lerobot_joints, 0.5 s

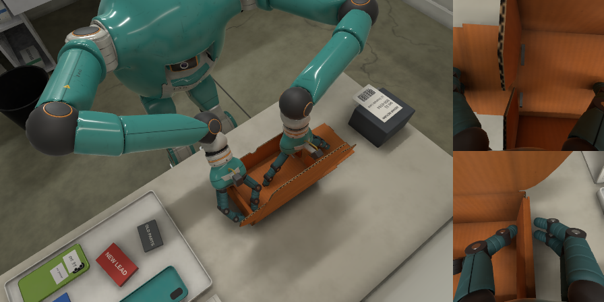R joints 139 59 -113 122 -133 67 18, 594 -112 29, 70 -2 -72, 0 -100 4, 24, tips 0 -25 144, 12 16 145, -12 16 145. L joints 121 55 -83 103 -97 81 -13, 553 87 -2, 19 2 -98, 3 -100 -2, 126, tips 0 103 125, 12 -101 129, -12 -103 128. Torso joints 295. Base. Camera 820 -270 794, -45 24 -86, 55 84 -5
{"right_j1.pos": 139.1, "right_j2.pos": 58.8, "right_j3.pos": -112.6, "right_j4.pos": 121.5, "right_j5.pos": -132.5, "right_j6.pos": 67.1, "right_j7.pos": 17.8, "right_grip.pos": 19, "right_thumb_x.pos": 0.0, "right_thumb_y.pos": -25.3, "right_thumb_z.pos": 144.1, "right_index_x.pos": 11.5, "right_index_y.pos": 16.2, "right_index_z.pos": 144.5, "right_middle_x.pos": -11.5, "right_middle_y.pos": 15.8, "right_middle_z.pos": 144.8, "left_j1.pos": 120.7, "left_j2.pos": 54.7, "left_j3.pos": -83.2, "left_j4.pos": 102.7, "left_j5.pos": -96.6, "left_j6.pos": 80.7, "left_j7.pos": -12.7, "left_grip.pos": 100, "left_thumb_x.pos": 0.0, "left_thumb_y.pos": 102.6, "left_thumb_z.pos": 125.3, "left_index_x.pos": 11.5, "left_index_y.pos": -101.2, "left_index_z.pos": 129.3, "left_middle_x.pos": -11.5, "left_middle_y.pos": -102.5, "left_middle_z.pos": 128.3, "t1.pos": 294.8, "forward.pos": 0.0, "left.pos": 0.0, "turn_left.pos": 0.0}

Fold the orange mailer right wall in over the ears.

{"right_j1.pos": 139.1, "right_j2.pos": 57.5, "right_j3.pos": -112.0, "right_j4.pos": 120.8, "right_j5.pos": -131.8, "right_j6.pos": 67.9, "right_j7.pos": 18.0, "right_grip.pos": 14, "right_thumb_x.pos": 0.0, "right_thumb_y.pos": -19.4, "right_thumb_z.pos": 142.7, "right_index_x.pos": 11.5, "right_index_y.pos": 16.1, "right_index_z.pos": 144.6, "right_middle_x.pos": -11.5, "right_middle_y.pos": 15.7, "right_middle_z.pos": 144.8, "left_j1.pos": 121.0, "left_j2.pos": 55.0, "left_j3.pos": -83.2, "left_j4.pos": 103.2, "left_j5.pos": -96.0, "left_j6.pos": 81.6, "left_j7.pos": -12.2, "left_grip.pos": 100, "left_thumb_x.pos": 0.0, "left_thumb_y.pos": 97.0, "left_thumb_z.pos": 130.4, "left_index_x.pos": 11.5, "left_index_y.pos": -102.3, "left_index_z.pos": 128.3, "left_middle_x.pos": -11.5, "left_middle_y.pos": -98.1, "left_middle_z.pos": 131.6, "t1.pos": 294.5, "forward.pos": 0.0, "left.pos": 0.0, "turn_left.pos": 0.0}
